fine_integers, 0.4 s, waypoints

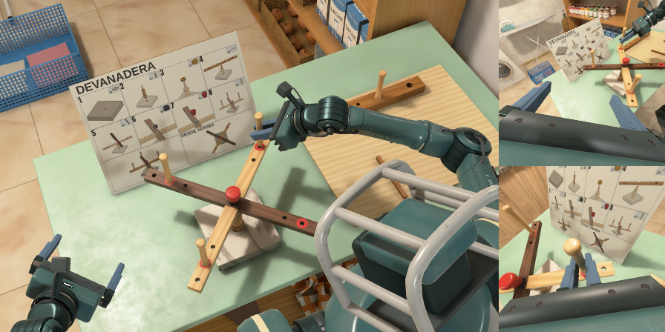R 585 14 195, 54 58 -61, 73 -69 -1, 13. L 359 439 336, 76 -44 -48, -63 -69 -36, 110. Base. Camera -190 323 1291, 53 -19 -83, -39 -92 -4
58475,1433,19530,-23378,-9974,-11386,1282,35864,43878,33559,23683,-12172,15745,11000,0,0,0

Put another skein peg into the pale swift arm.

58460,1447,18013,-23379,-9988,-11374,0,35866,43884,33553,23685,-12170,15744,11000,-19,-18,-1
